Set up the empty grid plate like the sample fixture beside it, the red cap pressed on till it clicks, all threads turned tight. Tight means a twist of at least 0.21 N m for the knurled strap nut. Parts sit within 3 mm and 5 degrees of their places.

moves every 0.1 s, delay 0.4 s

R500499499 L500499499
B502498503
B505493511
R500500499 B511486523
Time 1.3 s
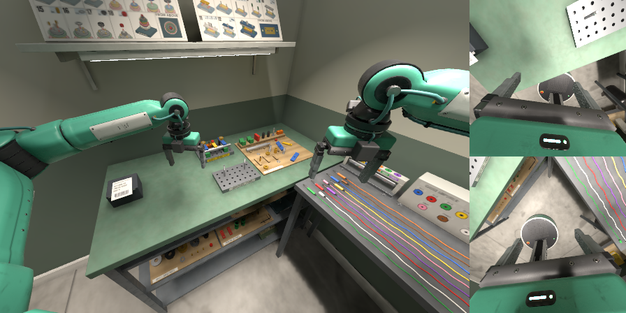C537 R561570322500600500599500487110e640529275 L454595364500600500599500487110e373551320 E507536

B517480535
B524474546
B529468555
B533463563
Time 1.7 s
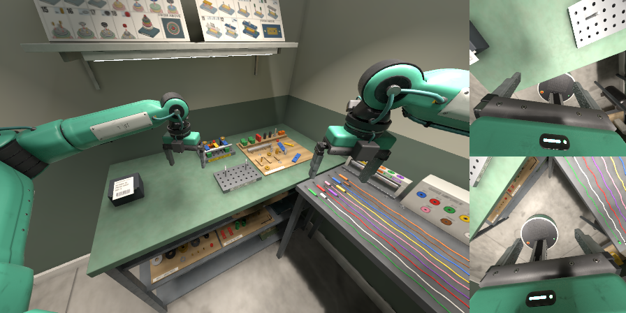C537 R561570322500600500599500487110e641529276 L454595365500600500599500487110e374552321 E507536

B536460571
B539457576
B541455579
B542454581
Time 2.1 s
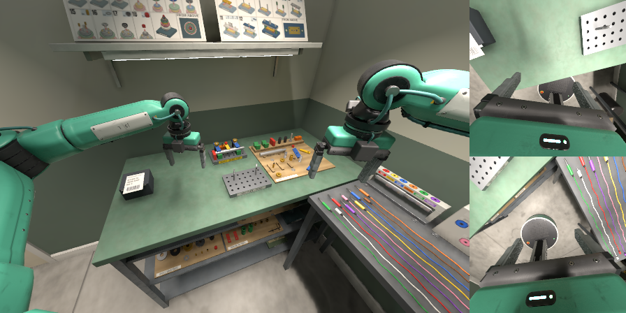C537 R561571323500600500599500487110e640529275 L454595365500600499599500487110e374552320 E507536

B543455582
B542456580
B539457576
B536460570
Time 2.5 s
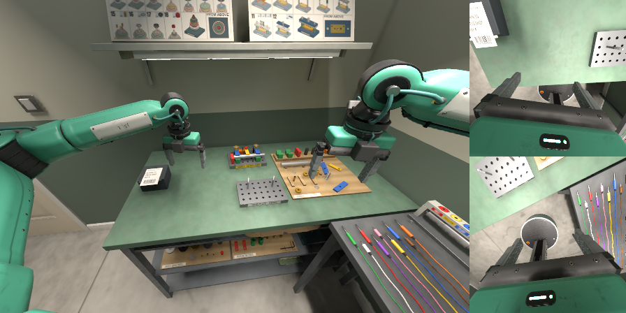C537 R561571322500600500599500487110e640529275 L454595365500600499599500487110e373552320 E507536

B532464563
B528469554
B522474545
B517481534
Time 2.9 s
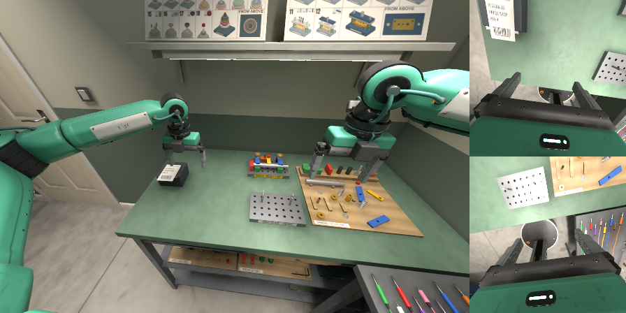C537 R561571322500600500599500487110e640529275 L454595364500600499599500487110e373551319 E507536

B511487523
B505494511
hold
hold
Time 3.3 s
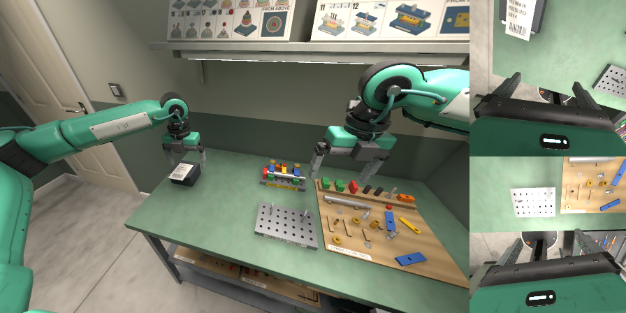C537 R561571322500600500599500487110e640529274 L454595364500600499599500487110e373551319 E507536

hold
hold
hold
hold
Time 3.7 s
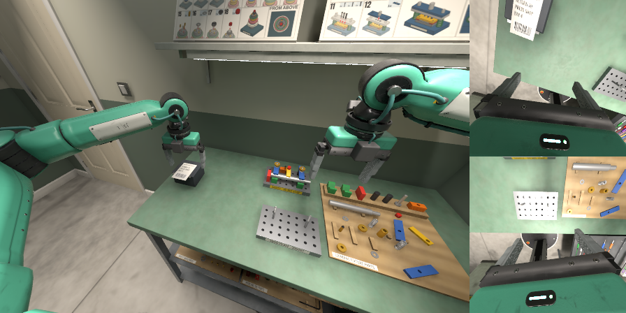C537 R561570322500600500599500488110e640529275 L454594364500600500599500487110e373551320 E507536

hold
hold
E486503
E459510
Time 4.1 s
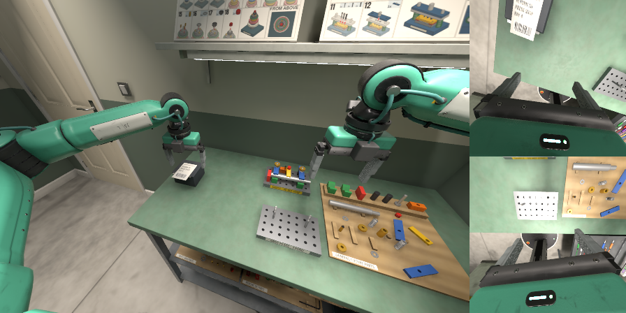C537 R561571322500600500599500487110e640529275 L454595364500600499599500487110e373551320 E507536

E424519
E393528
E374533
E371533
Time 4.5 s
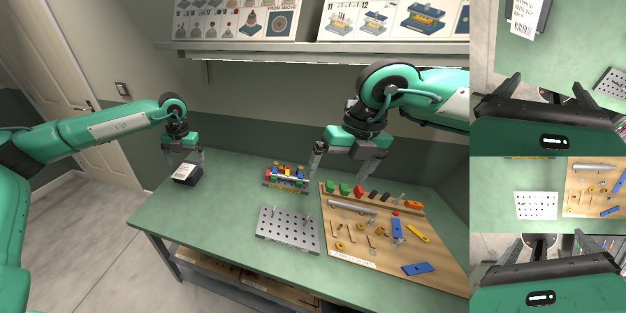C538 R557570325500600500600500492110e638529282 L447594362500600499600500492110e369551314 E504537

E386529
E417521
hold
hold
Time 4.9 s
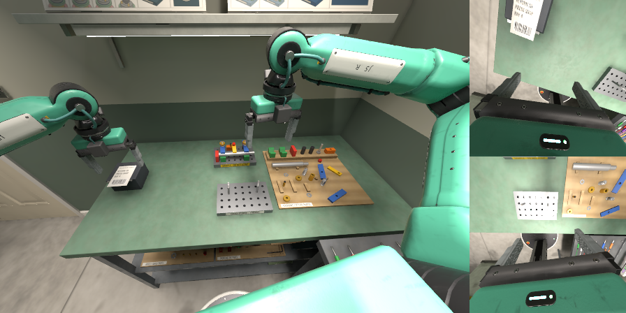C545 R506568343500600500592500539110e598527342 L392592326500600499592500539110e345549247 E477544

hold
hold
hold
hold
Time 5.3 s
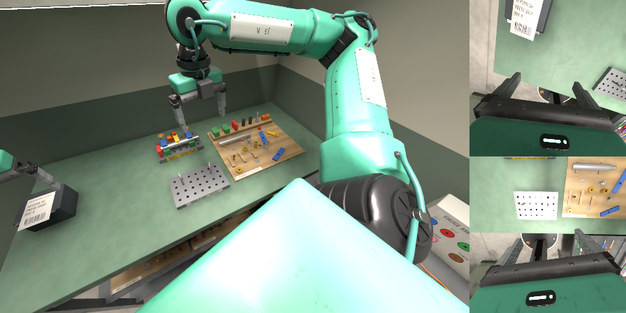C549 R475567342500600500578500563110e564525367 L370591294500600499578500563110e347548205 E461548

hold
R501509501500500500460
R500520503500500500460
R500532512500500500460
R499538522500501500460
R498539533500503500470e504518504
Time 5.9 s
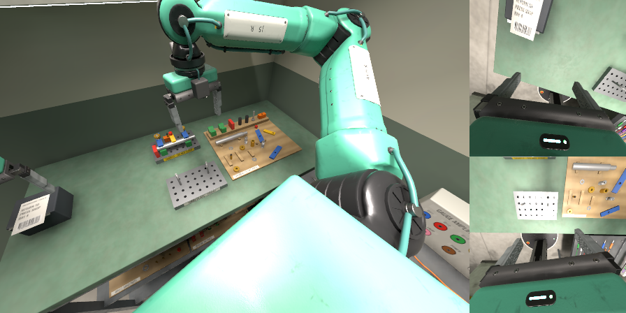C549 R474567342500600500577500564110e563526368 L370591293500600500577500564110e347548204 E460548

R497535540501504500500
R497529545501504500500
R497526548500504501500
R496525550501505501500
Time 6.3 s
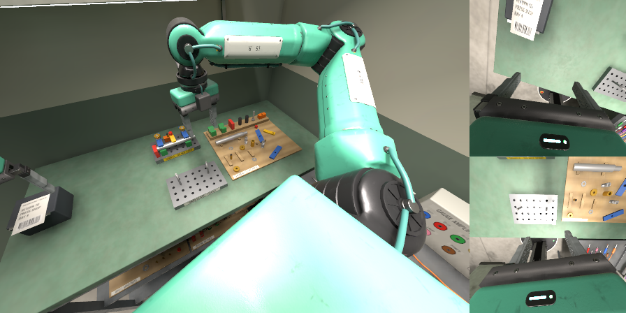C549 R473581349500600499578500563070e564533369 L370591293500600500577500564110e347548204 E460548

R496524549501504500500
R496523549501504500500e489510504
R496523549501504500500e487509504
R496523549501504501500e485509504
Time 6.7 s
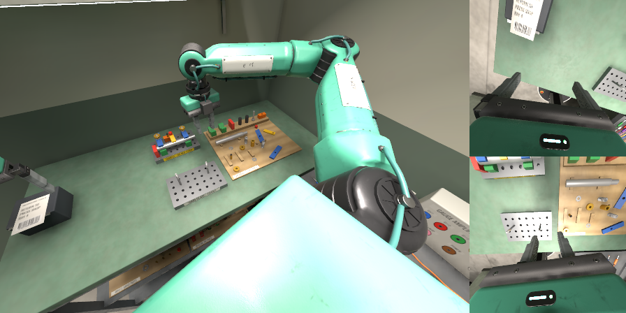C549 R472593368500600499582501558040e565540371 L370591293500600500577500564110e347547204 E460548

R496524549501504500500
R496525548501505500500
R496527546501505501500
R496529540501503501500
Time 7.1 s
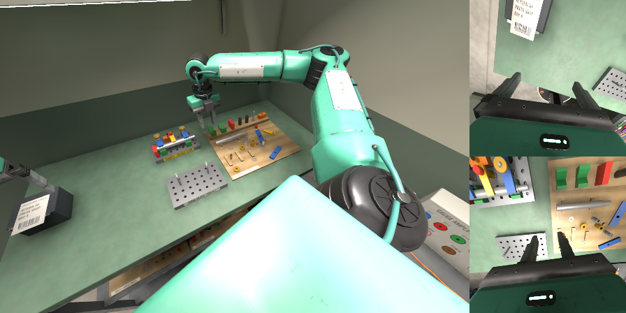C549 R470604389500600499585500553040e561544372 L370591293500600500577500564110e347548204 E460548

R497528532501502500500
R497523519
R498515508
R499507501
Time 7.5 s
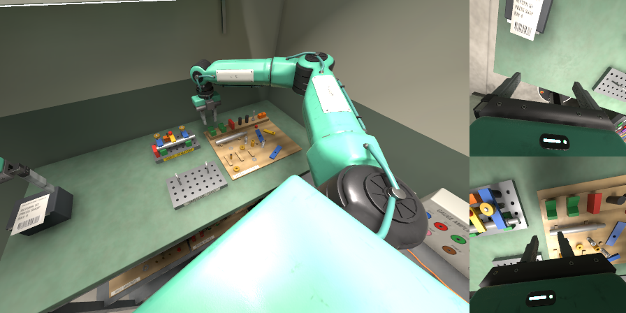C549 R469615409500600499588500547040e553550374 L370590293500600499577500564110e347547204 E460548

hold
hold
hold
hold
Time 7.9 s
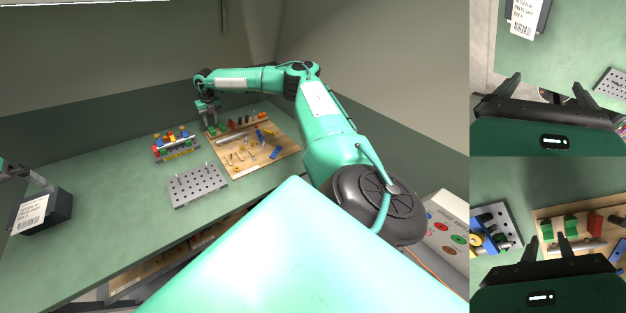C549 R468625416500600500589500546040e550554374 L370591293500600499577500564110e347547203 E460548

hold
R501498498
hold
R501498498
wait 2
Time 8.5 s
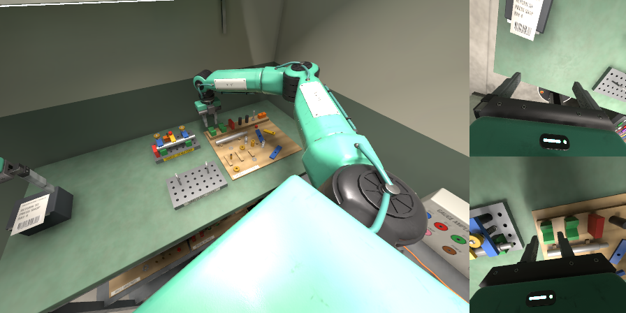C549 R467625416500600500589500546040e550554374 L370590293500600499577500564110e347547203 E460548

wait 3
R501507497
R502515496
R502523496
R501524498
R501520499e493507501
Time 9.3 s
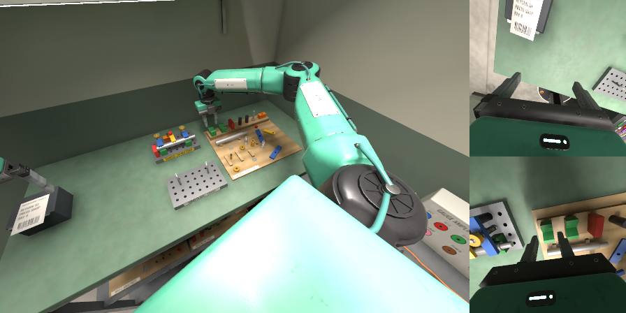C549 R468625416500600500589500546040e550554374 L370590293500600499577500564110e347547204 E460548

R501512499
R500504499
hold
hold
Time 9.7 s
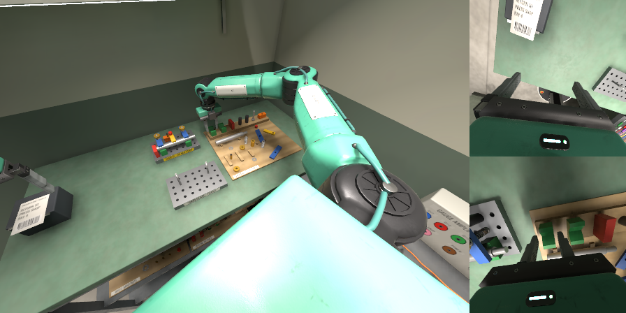C549 R468634415500600500589500546040e549558374 L370590293500600499577500564110e347547203 E460548

hold
hold
R501499499500500500460
hold
hold
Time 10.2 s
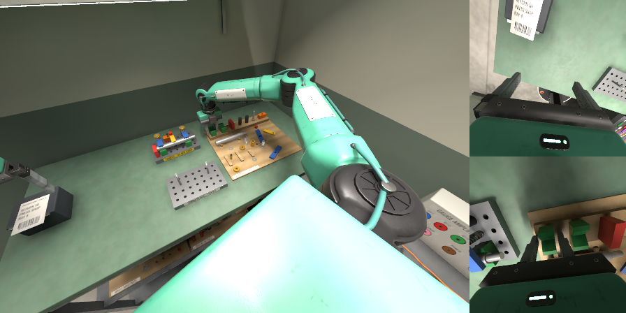C549 R468637415500600500589500546040e549558374 L370591293500600499577500564110e347547203 E460548

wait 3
R500494499
R500485499
R500472498
R500462497
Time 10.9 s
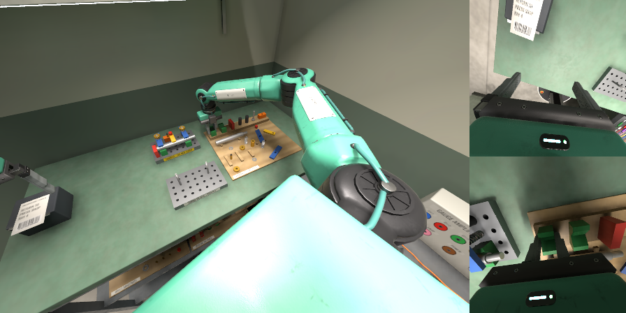C549 R468637415500600500589500546028e549558374 L370591293500600499577500564110e347548204 E460548

R499453492
R497447487
R495448477
R493455466e502480498
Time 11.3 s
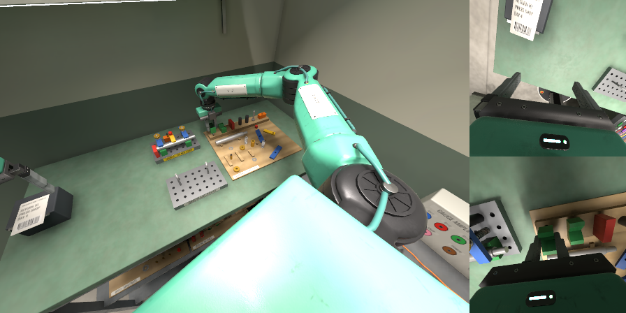C549 R468628415500600500589500546028e551554374 L370591293500600499577500564110e347547203 E460548

R491466456e502484498
R490479449e501487498
R489490444
R488495443
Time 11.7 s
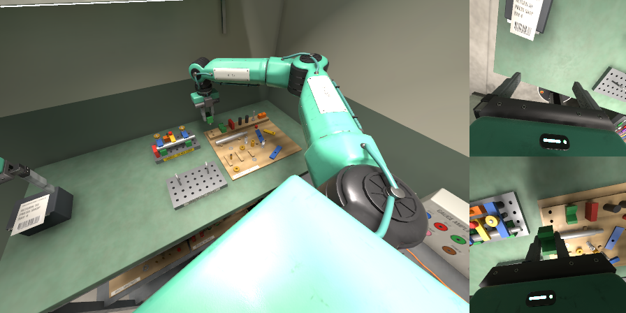C549 R466608406500600500589500546028e553546373 L370591293500600499577500564110e347547203 E460548

R487497443
R487497442499499501500
R487497442e484494500
R488497442e481493500
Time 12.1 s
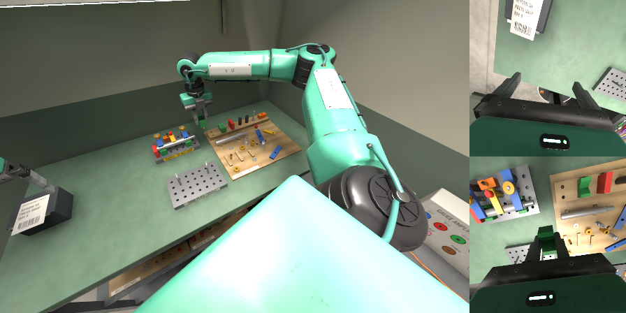C549 R461602384500600501589499546028e554542373 L370591293500600499577500564110e347548204 E460548

R488497442500500500500e477494500
R488498442e472494499
R488504444e470497499
R489513447e466501498
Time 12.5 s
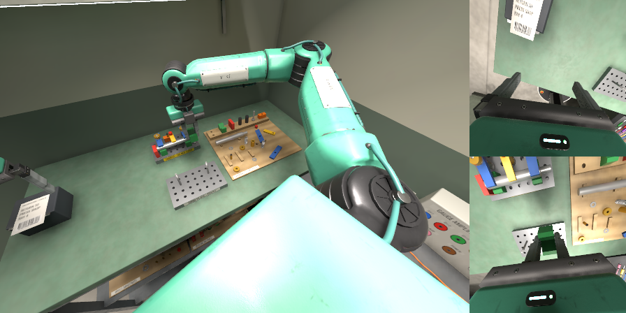C549 R456601361500600500588500547028e548539373 L370591293500600499577500564110e347547204 E460548

R491526454e468508499
R493539464e471517500
R495546475e475522500
R498547486
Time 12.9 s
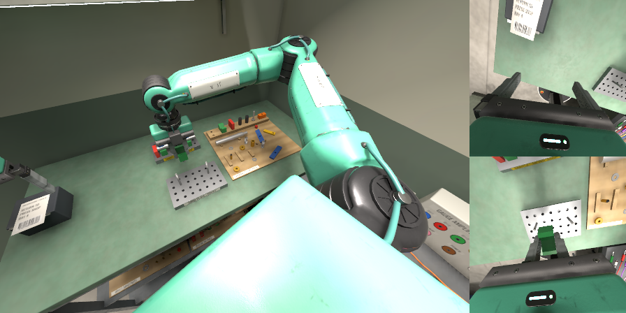C549 R451604338500600501588500547028e536538373 L370591293500600499577500564110e347548204 E460548

R500539493
R501527497
R502514499
R502504500500499500500
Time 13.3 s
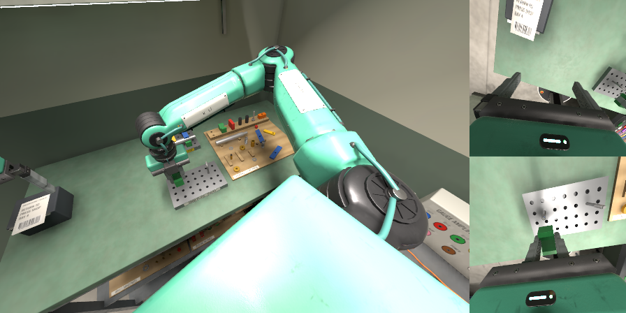C549 R448622327500600500588500547028e526546373 L370591293500600499577500564110e347548204 E460548

hold
hold
hold
hold
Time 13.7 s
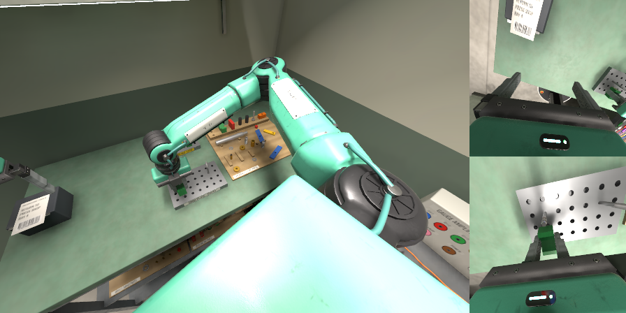C549 R448630326500600500588500547028e525551373 L370591293500600500577500564110e347548204 E460548

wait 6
R502503500
R503508499
R503509499
R502507499
R501506500
R501507500
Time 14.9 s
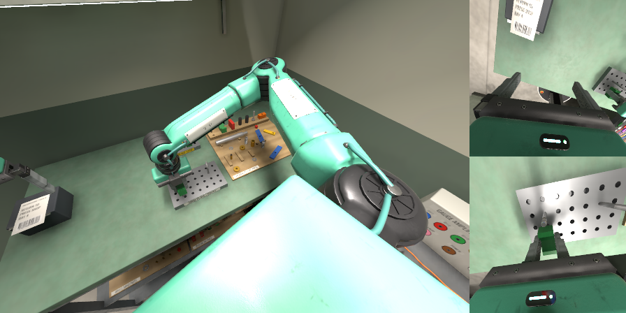C549 R448631326500600500588500548028e525552373 L370591293500600500577500564110e347548204 E460548

R501508499
R501507499
R501503500
hold
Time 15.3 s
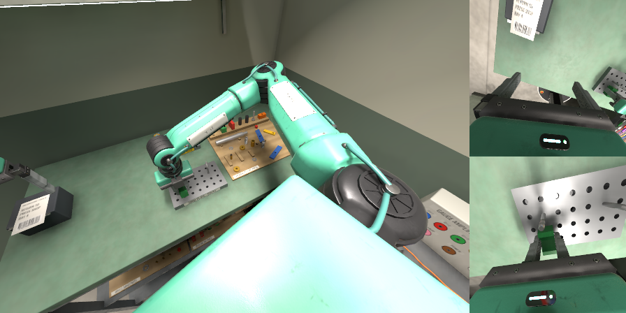C549 R449635326500600500588500548028e525554373 L370591293500600500577500564110e347548204 E460548

hold
R501500500500501501512
hold
R501500499500500500500
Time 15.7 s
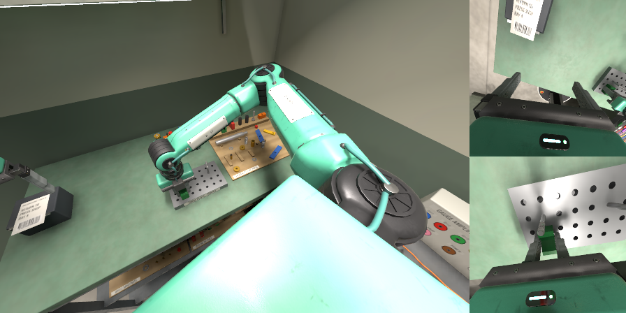C549 R449638326500600500588500548028e524555373 L370591293500600500577500564110e347548204 E460548

hold
R501494499
R501484500
R502470502
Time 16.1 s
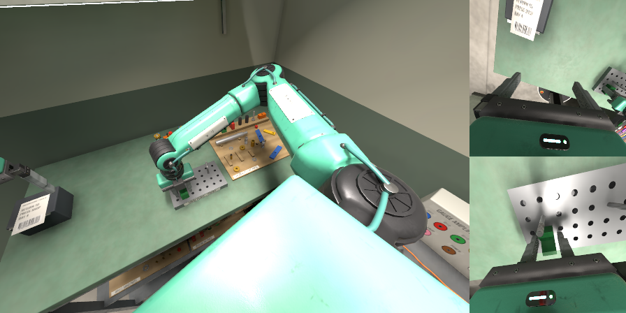C549 R449638326500600500588500547040e524555373 L370591293500600500577500564110e347548204 E460548

R504458505e510475500
R507452513
R512454524
R517465535
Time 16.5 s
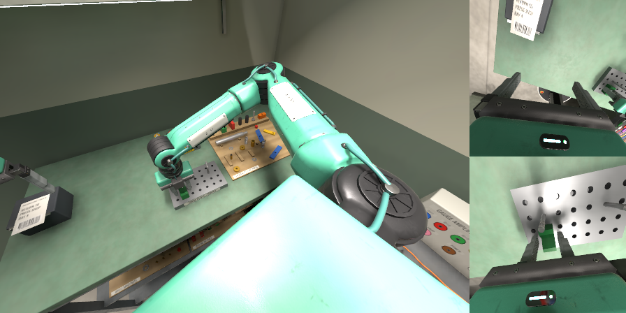C549 R449632327500600500588500547040e526552373 L370591293500600500577500564110e347548204 E460548

R520477545
R523488550500501500500
R524495552e537502499
R524498552e534503498
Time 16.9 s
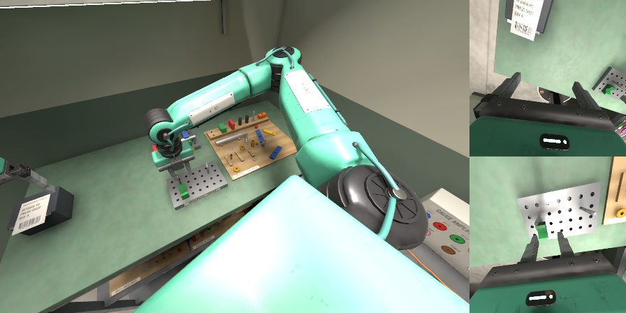C549 R453614336500600500588500547040e537543374 L370591293500600500577500564110e347548204 E460548

R523499551e529503497
R523500551
R523500551
R523499551
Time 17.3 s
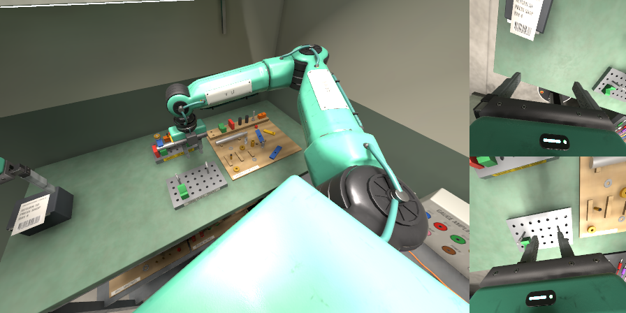C549 R462611357499600499589501547040e554543373 L370591293500600499577500564110e347548204 E460548

R524499551
R523499551
R523499551501501499500e506501499
R523499551e504499499
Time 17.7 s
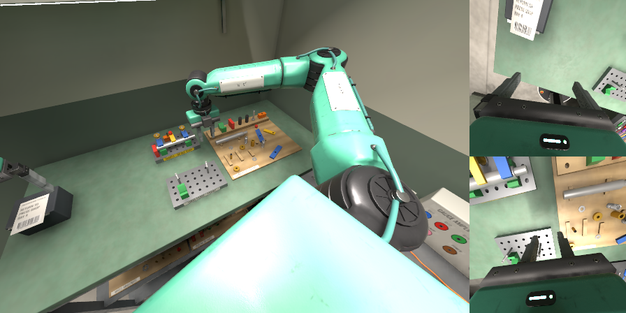C549 R472610379499600499588501547040e565545371 L370590293500600500577500564110e347547204 E460548

R523499551
R523502551
R523506550
R520514545
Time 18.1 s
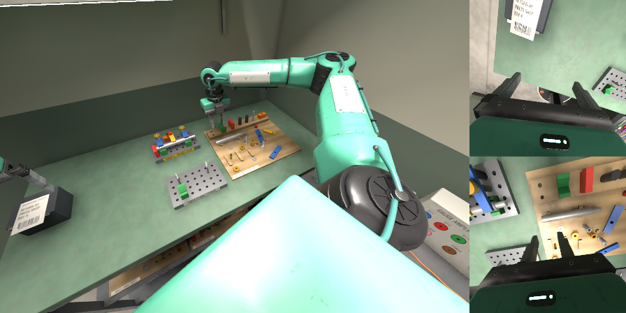C549 R481611401500600500589500546040e569546370 L370591293500600500577500564110e347548204 E460548

R516523536
R510525524
R505521511
R501513502
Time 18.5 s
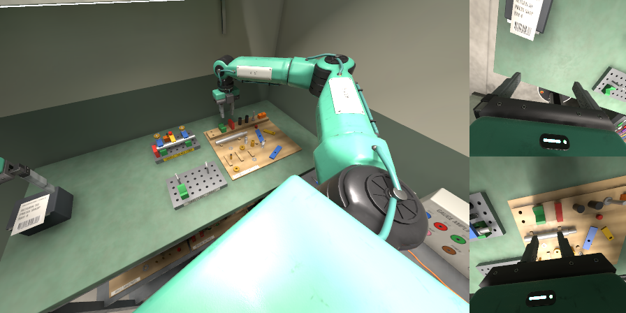C549 R491614422500600500589500546040e568549371 L370591293500600500577500564110e347548204 E460548

hold
hold
hold
hold
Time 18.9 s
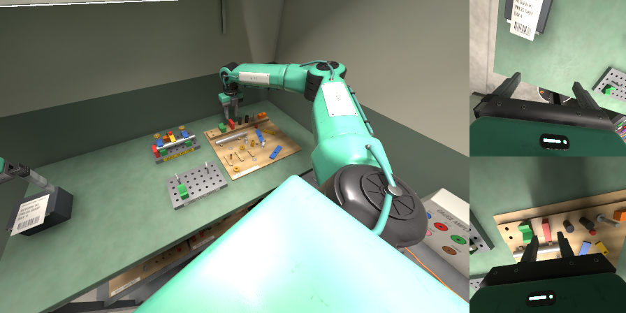C549 R494623429500600500589500546040e567553371 L370591293500600499577500564110e347547203 E460548

hold
hold
hold
R499499498
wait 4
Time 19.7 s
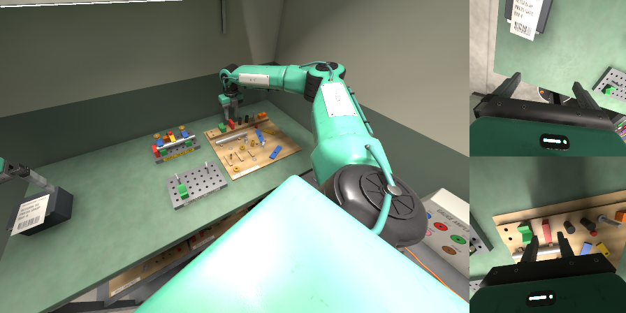C549 R494623429500600500589500546040e566553372 L370591293500600499577500564110e347547204 E460548

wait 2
R501504498500500500488
R501511498
R501516499e493504502
R500515499
R500511499
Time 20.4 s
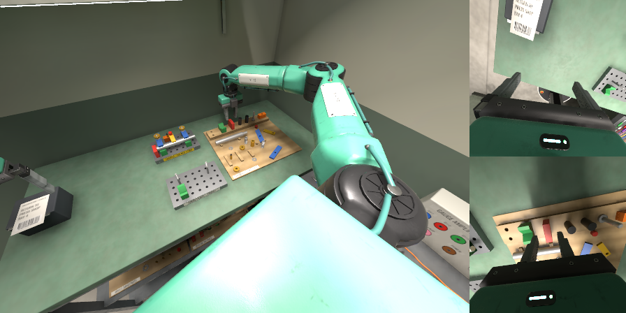C549 R493623429500600500589500546036e566553372 L370591293500600499577500564110e347547204 E460548

R500507499
R501503499
hold
hold
